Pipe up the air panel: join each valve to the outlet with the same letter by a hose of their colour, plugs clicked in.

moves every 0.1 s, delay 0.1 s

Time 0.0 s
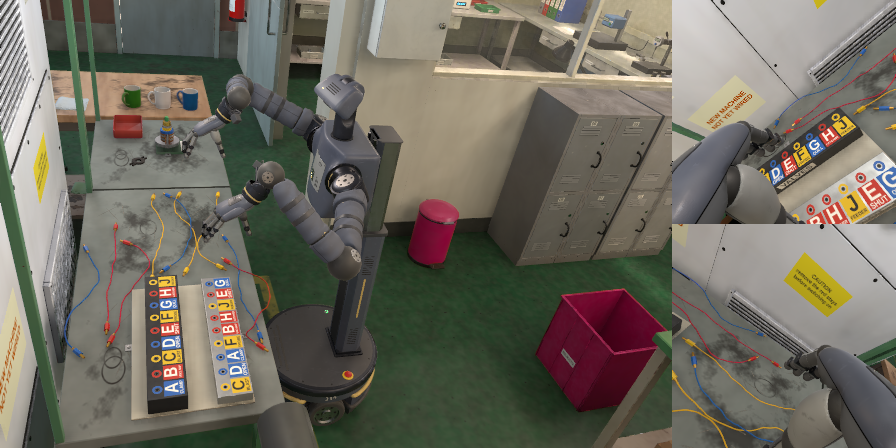C534 R421723664500600500403500475096t515488623i521606624m504606625r487607622l472604602e437694749 L455733572500600500597500525096t515512623i521394624m504394625r487393622l472396602e538733554

hold
Lm500502500
Li498500500m500519499r500511501l500502501
Li496500500m500544485r500542494l502524507
Li495500500m501554462r502563467l506554496
Lm502539457r503549448l507560468
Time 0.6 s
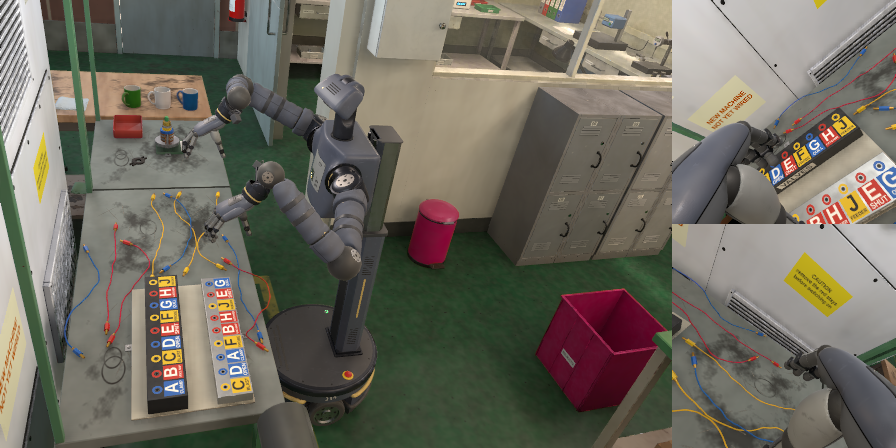C534 R421723664500600500403500475096t515488623i521606624m504606625r487607622l472604602e437694749 L455733572500600500597500525080t515512623i517394624m505441608r488440612l475426609e538733554

Li498500500m502516471r502521458l504536455
Ll501510466
Lm500501494l500500487
Lm500500495r500500498
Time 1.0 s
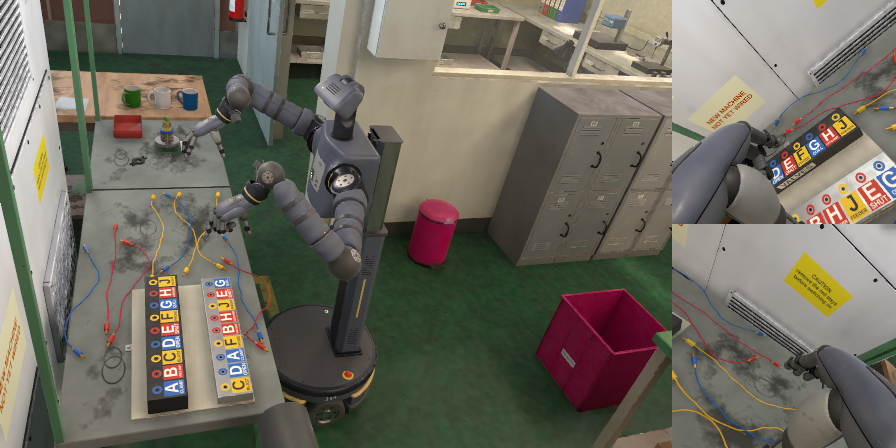C534 R421723664500600500403500475096t515488623i521606624m504606625r487607622l472604602e437694749 L455733572500600500597500525072t515512623i515395624m506457578r490461570l478462563e538733554

Rm500498500 Lr500500498l501500498
Ri498500500m500481499r500489501l500498501 Lr500500498
Ri496500500m500456485r500458494l502476507 Lr500500498
Ri495500500m502446462r502437467l506446496 Ll500499499
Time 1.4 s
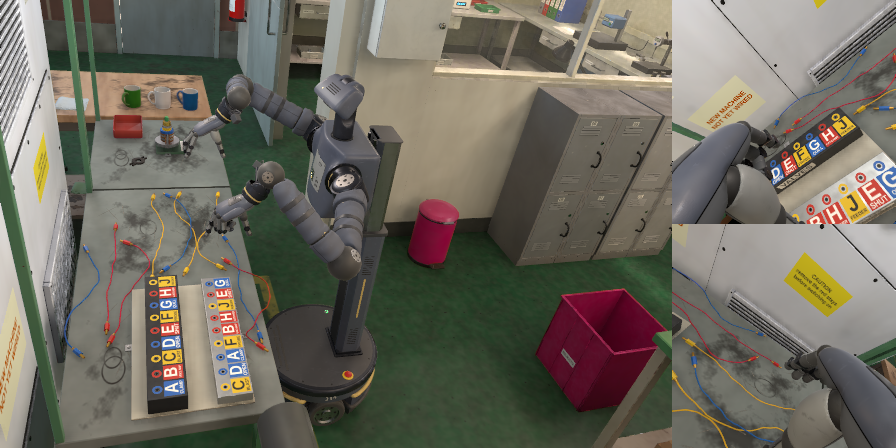C534 R421723664500600500403500475096t515488623i520606624m504592625r487598623l472602604e437694749 L455733572500600500597500525072t515512623i515394624m506456574r490461568l479462561e538733554

Rm502461457r503451448l507440468 Lr500499499
Ri498500500m502484471l505464455 Lr500499499l500499499
Rl501490466
Rm500499494l500501485
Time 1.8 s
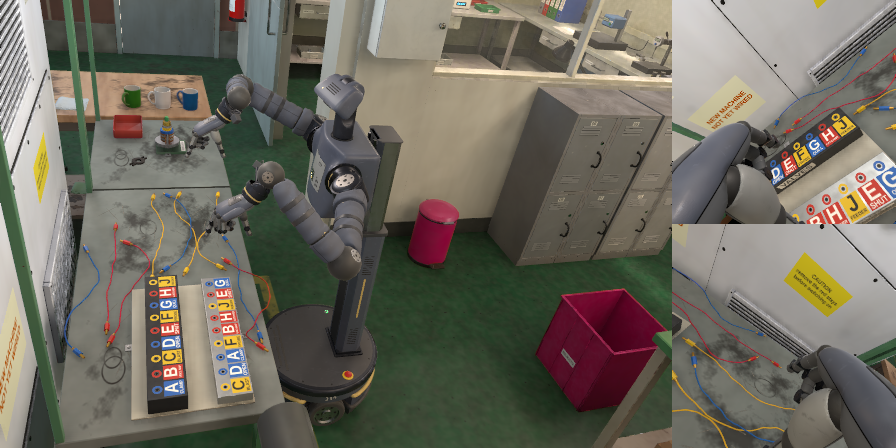C534 R421723664500600500403500475071t515488623i515605624m506544579r490539571l479538566e437694749 L455733572500600500597500525072t515512623i515394624m506456574r490460567l479461560e538733554

Rm500500495r500501495
R500498500l500501497 L500498500
R500495500e500495500 L500494500e500495500
R500489500e500489500 L500489500e501488500
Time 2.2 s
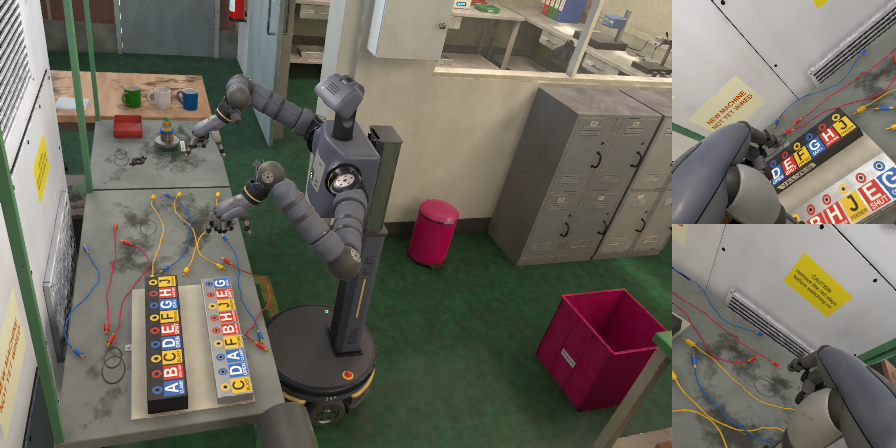C534 R421722664500600500403500475072t515488623i515606624m506544574r490540566l478539560e437693749 L455731572500600500597500525072t515512623i515394624m506456574r490460566l479461560e537732554

R501484501e500484500 L500484501e501483500
R501480501e500481500 L501480501e499482500
R500476500e501478500 L501476500e497480500
R500476500e501478499 L500476500e497480500
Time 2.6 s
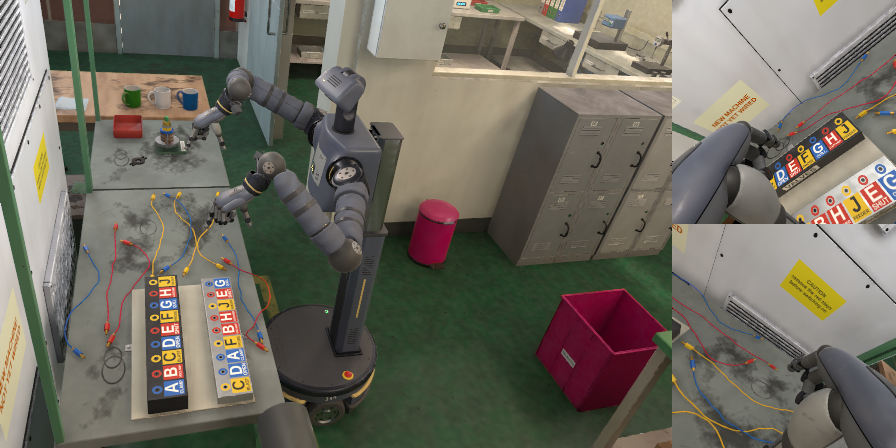C534 R421714664500600500403500475072t515488623i515606624m506544574r490540566l478539559e437688749 L455724572500600500597500525072t515512623i515394624m506456574r490460566l479461560e537727554

R500479500e500480500 L500479500e498481500
R500481500e500481500 L500481500e500481500
R500482500e500482500 L500482501e501481500
R500482501e500482500 L500482500e500482500
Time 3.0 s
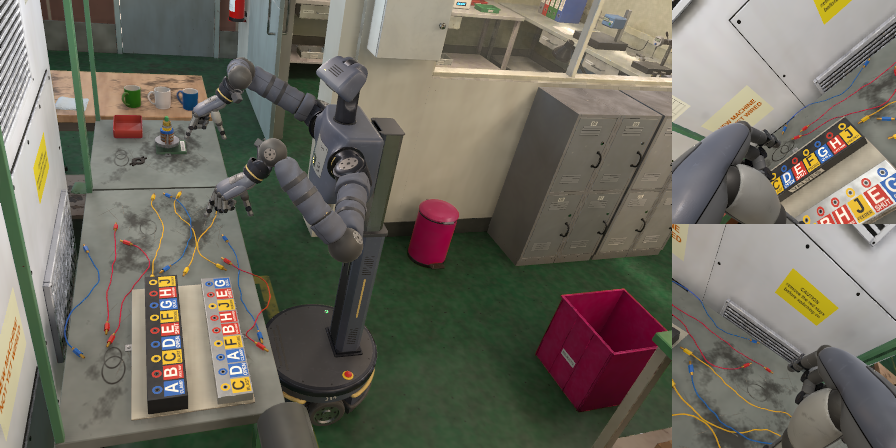C534 R421705664500600500403500475072t515488623i515606624m506544574r490540566l478539559e437678749 L455715572500600500597500525072t515512623i515394624m506456574r490460566l479461560e536718554

R500481501e500481500 L500481500e499482500
R500481500e500481500 L500481500e500481500
R500481500e500481500 L500481500e501481500
R500482500e499482500 L500482500e501481500
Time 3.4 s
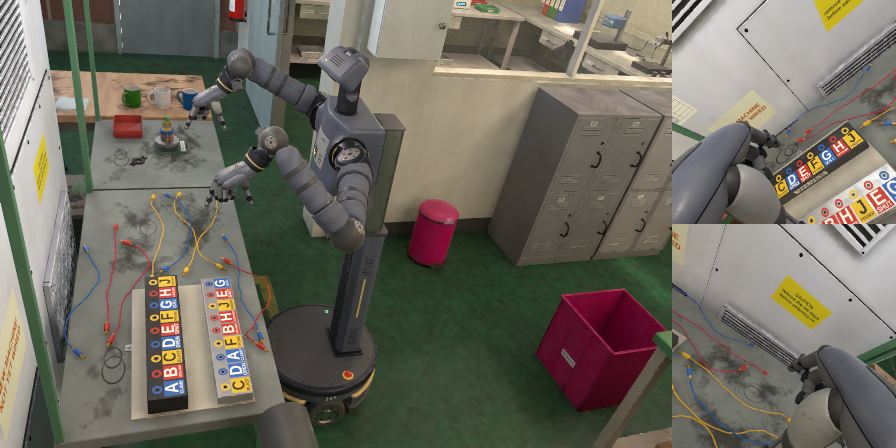C534 R421695664500600500403500475072t515488623i515606624m506544574r490540566l478539559e437668749 L455705572500600500597500525072t515512623i515394624m506456574r490460566l479461560e536708554

R500481500e499480500 L500481501e501480500
R500478500e500478500 L500478501e500478500
R500477501e500478500 L500477500e500478500
R501478501e500478500 L500478500e500478500
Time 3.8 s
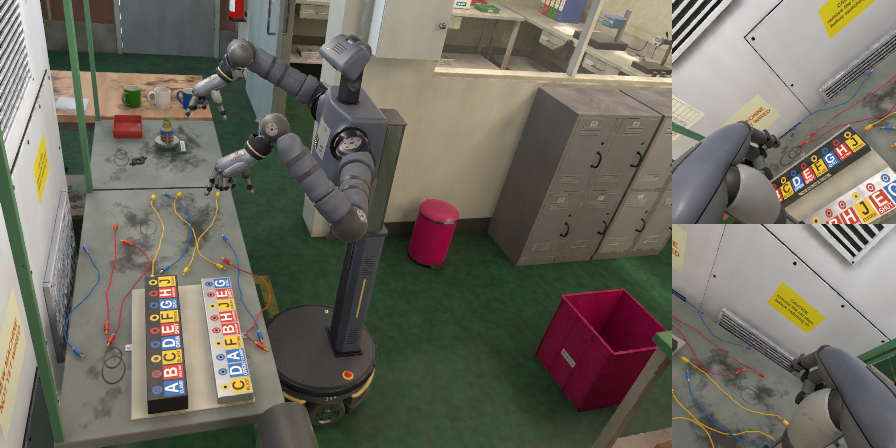C534 R421686664500600500403500475072t515488623i515606624m506544574r490540566l478539559e437659748 L455696572500600500597500525072t515512623i515394624m506456574r490460566l479461560e536698554

R500479500e500478500 L500478500e500478500
R500478500e500478500 L500478500e500478500
R500477500e500478500 L500478500e500478500
R500478500e500478500 L500478501e501478500
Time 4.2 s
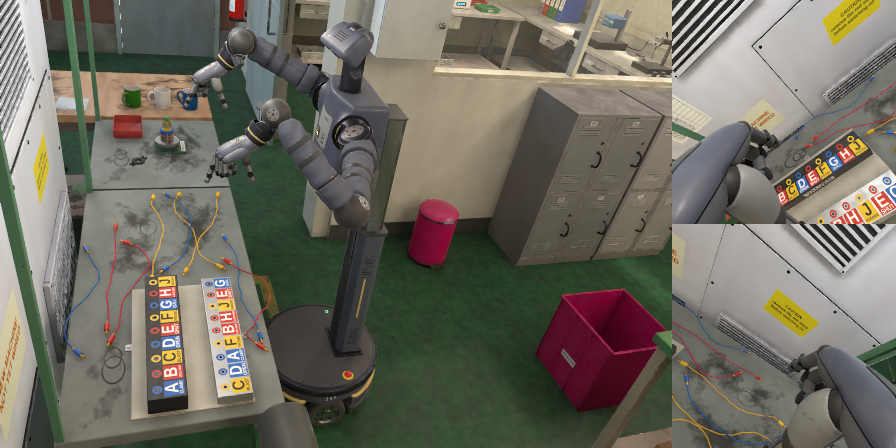C534 R421676664500600500403500475072t515488623i515606624m506544574r490540566l478539559e437649749 L455686572500600500597500525072t515512623i515394624m506456574r490460566l479461560e536689554

R500481500e500480501 L501481501e503478500
R501486501e499483501 L501486500e505480499
R501492501e499489501 L500491500e504487500
R500497500
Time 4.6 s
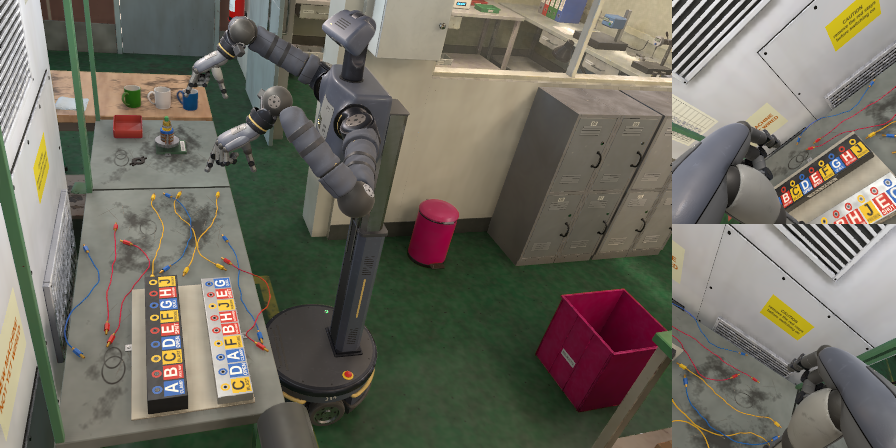C534 R421670664500600500403500475072t515488623i515606624m506544574r490540566l478539559e437643749 L455680572500600500597500525072t515512623i515394624m506456574r490460566l479461560e537682554

hold
hold
hold
hold
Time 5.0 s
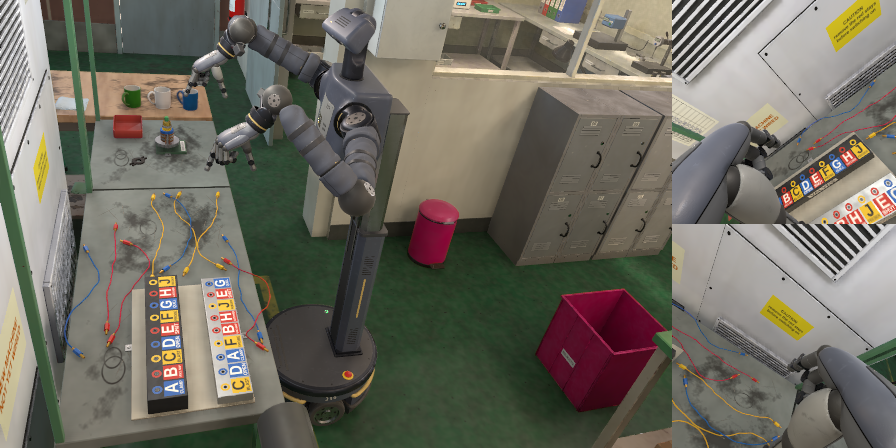C534 R421670664500600500403500475072t515488623i515606624m506544574r490540566l478539559e437642749 L455680572500600500597500525072t515512623i515394624m506456574r490460566l479461560e538680554

hold
R501499499499500500500
R502501497497499498500
R503503493495498496500
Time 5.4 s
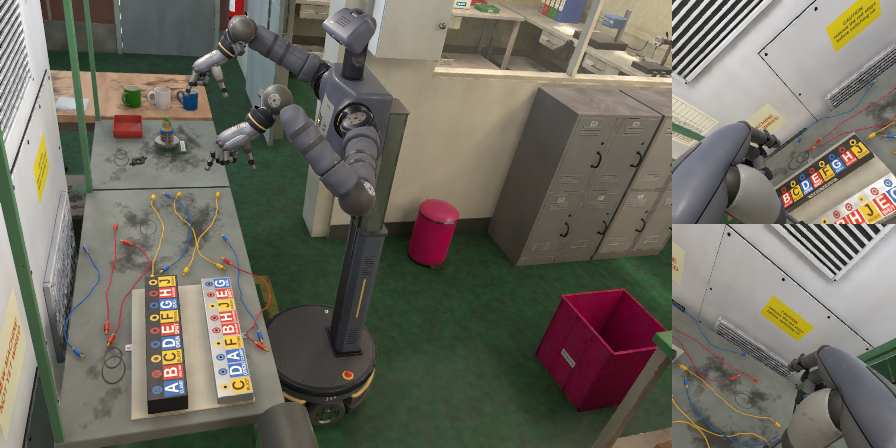C534 R421670664500600499403500475072t515488623i515606624m506544574r490540566l478539559e437642749 L455680572500600500597500525072t515512623i515394624m506456574r490460566l479461560e538680554

R505505489492498494500
R507505486489497492500
R510505483487497490500e496512504
R513505480484497488500e496514505
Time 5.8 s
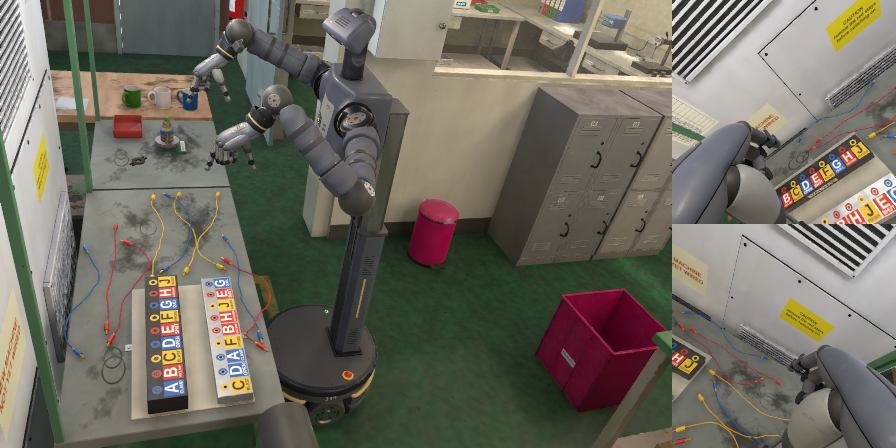C534 R425672658512598486405507470072t515488623i515606624m506544574r490540566l478539559e435646749 L455680572500600500597500525072t515512623i515394624m506456574r490460566l479461560e538680554

R516503477481496486500e495519505
R518500475479497483500e495522506
R521497474477498480500e495524505
R523493473475498477500e495527505
